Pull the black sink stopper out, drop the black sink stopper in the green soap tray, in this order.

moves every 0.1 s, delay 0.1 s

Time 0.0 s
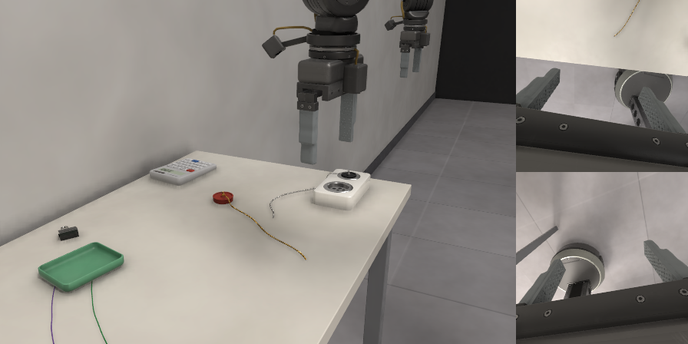C521 R616562624500600500556500583110e675485615 L524555414500600500556500583110e563467370

hold
B501500495
B505500483
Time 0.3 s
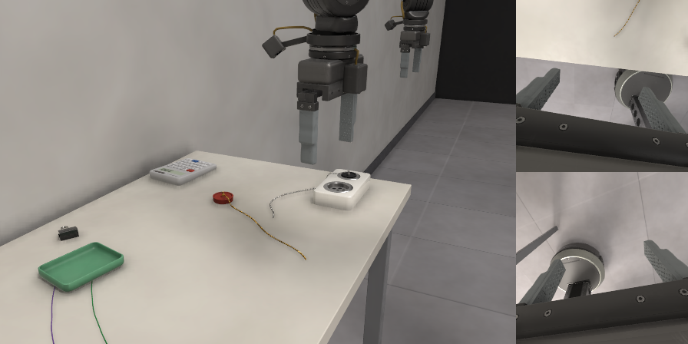C521 R616562624500600500556500583110e675485615 L524555414500600500556500583110e563467370

B509500467
R501502503 L499500503 B513499453
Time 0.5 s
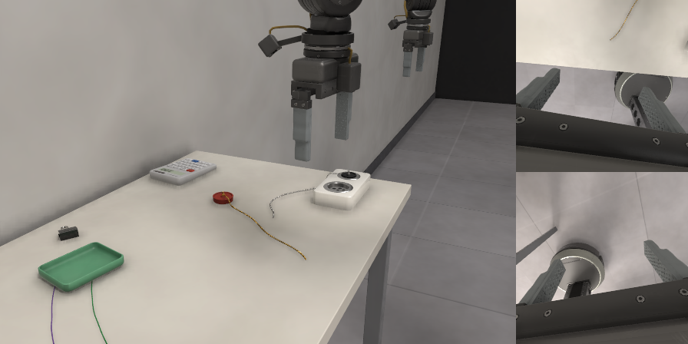C521 R618561625500600500557500582110e677485616 L522555417500600500558500582110e560467372

L499500504 B516499441
R502501502 B518499434
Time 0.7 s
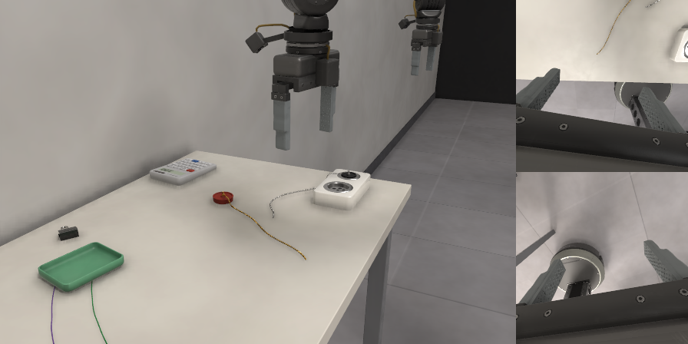C521 R631562632500600500565500576110e686485617 L516555434500600500565500576110e552467382

L501499502 B519499431
B519499432
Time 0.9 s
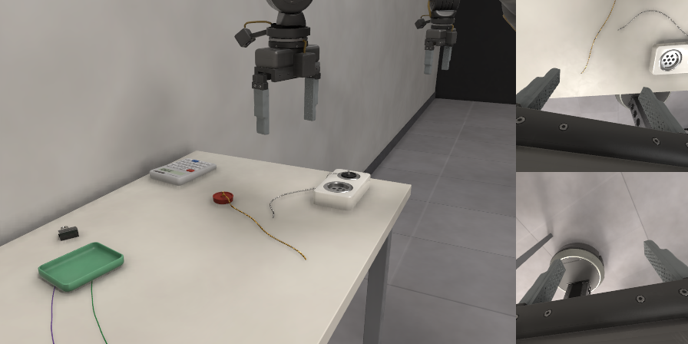C521 R641562637500600500570500571110e698485618 L511555449500600500570500571110e541467398

B517499437
B514499447
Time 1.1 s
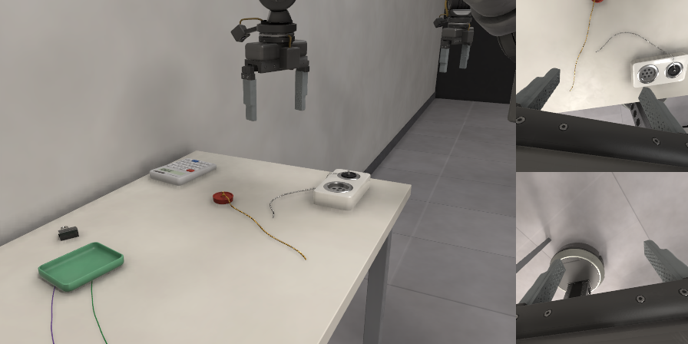C521 R660562644500600500579500562110e711485618 L507555474500600500579500561110e532467416

L500500498 B511499459
B507500474
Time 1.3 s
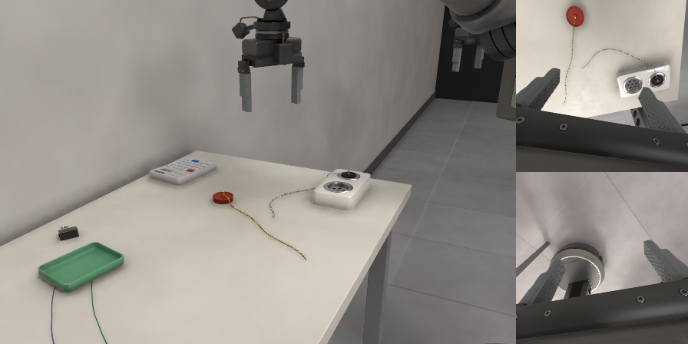C521 R669562646500600500582500557110e721485616 L506555486500600500583500556110e526467430

R499499498
R497499498 L499500496
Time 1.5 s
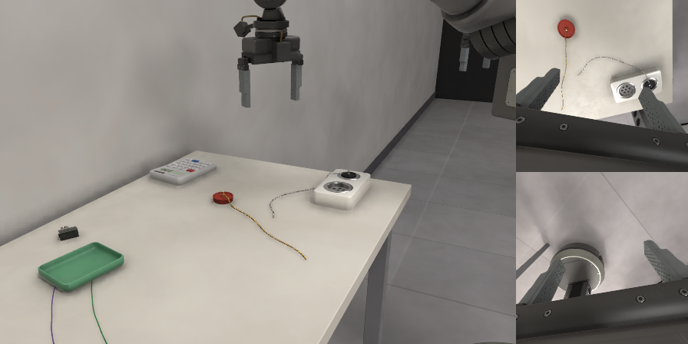C521 R676562648500600500585500553110e726485615 L506555495500600499585500552110e523467438

hold
R499499500 L500500499
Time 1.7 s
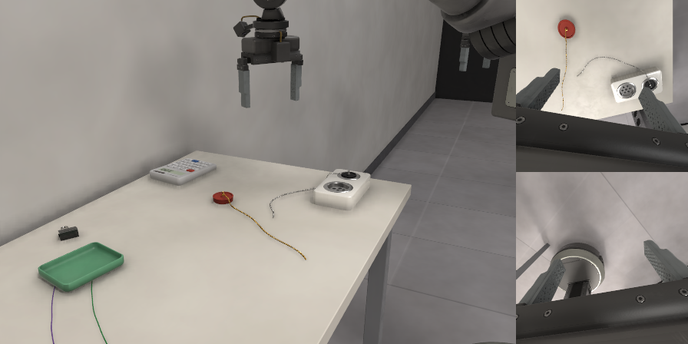C521 R675562647500600500585500553110e726485615 L505555495500600500585500553110e523467438

hold
hold
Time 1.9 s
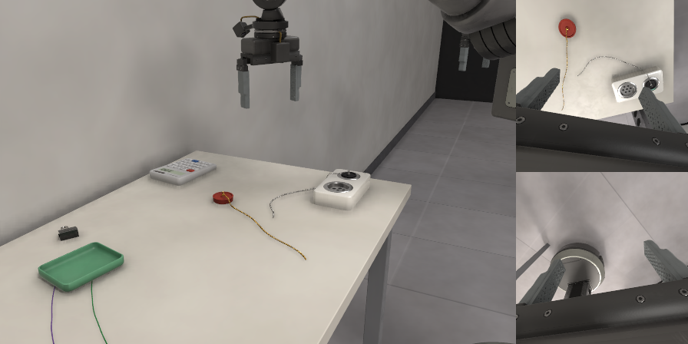C521 R675562647500600500585500553110e726485615 L505555494500600500585500553110e523467437

hold
hold
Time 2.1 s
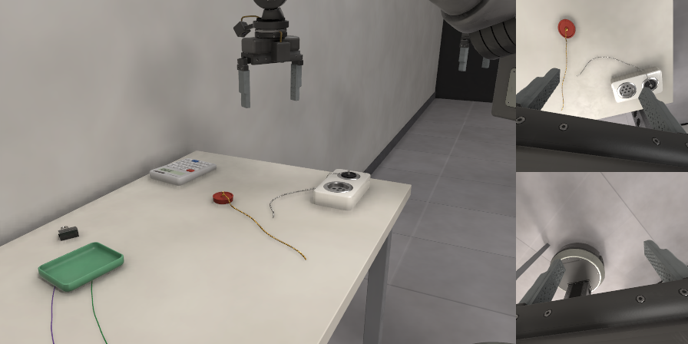C521 R675562647500600500585500553110e726485615 L505555494500600500585500553110e523467437

L510504501500500500482
L523508504500501500464
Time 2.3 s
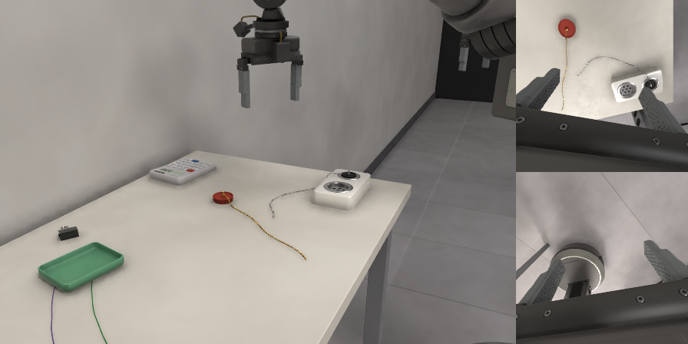C521 R675562647500600500585500553110e726485615 L506555494500600500585500553110e523467437

L536514507
L545518509500501500464
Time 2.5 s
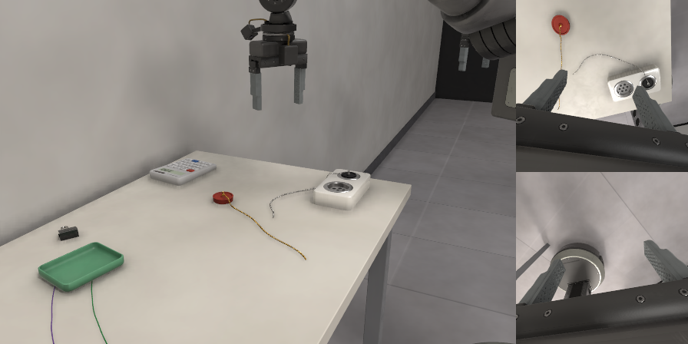C521 R675562647500600500585500553110e726485615 L511557495500600500585500552084e523467437

L548522510
L548524510500501500475
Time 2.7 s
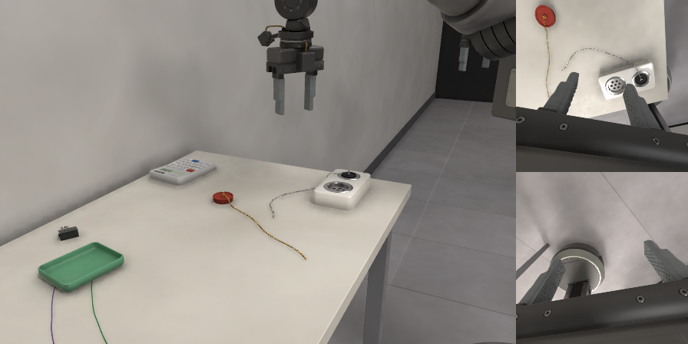C521 R675562647500600500585500553110e726485615 L520561497499600500586501552056e522468439

L547527509
L545530508501502499479
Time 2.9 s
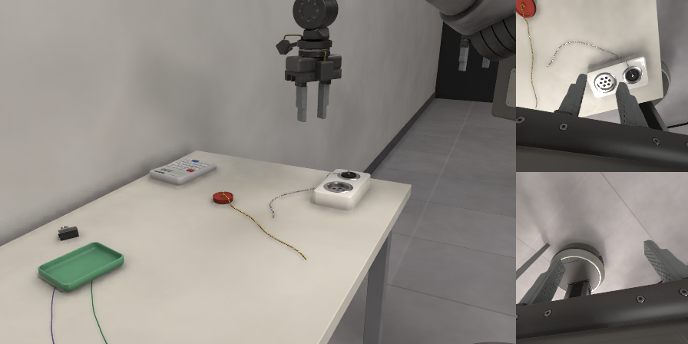C521 R675562647500600500585500553110e726485615 L530566499499600499586501551038e521467444

L541534508
L537538507
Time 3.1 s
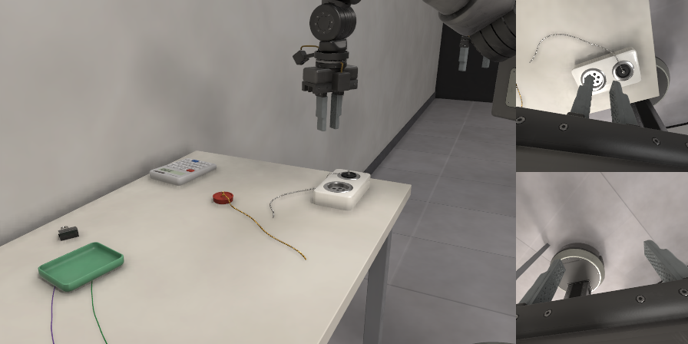C521 R675562647500600500585500553110e726485615 L536570500499600500586501551024e520468451

L529540506500501499500
L520538504
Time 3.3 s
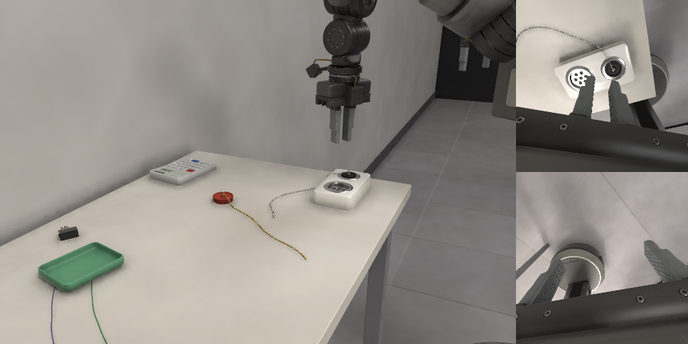C521 R675562647500600500585500553110e726485615 L545580501500600500587500550021e519470460

L510531502
L504523501501501500500
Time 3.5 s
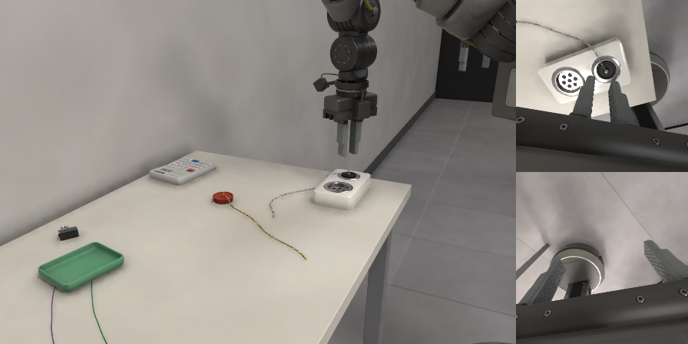C521 R675562647500600500585500553110e726485615 L549587502500600499587500549021e518474469

L501512500
hold
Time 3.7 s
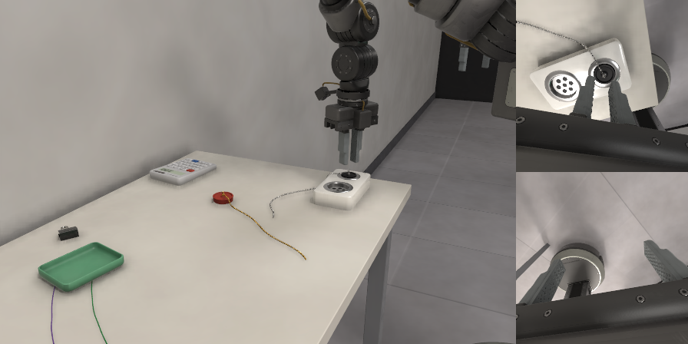C521 R675562647500600500585500553110e726485615 L549590503500600500587500549021e517478472

hold
L501500500
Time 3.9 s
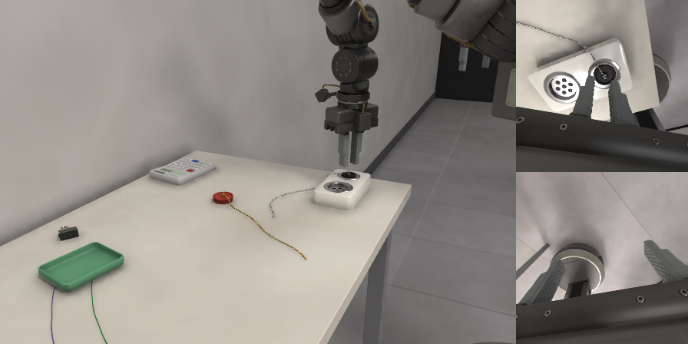C521 R675562647500600500585500553110e726485615 L549591502500600500587500548021e516479473

hold
L500504501
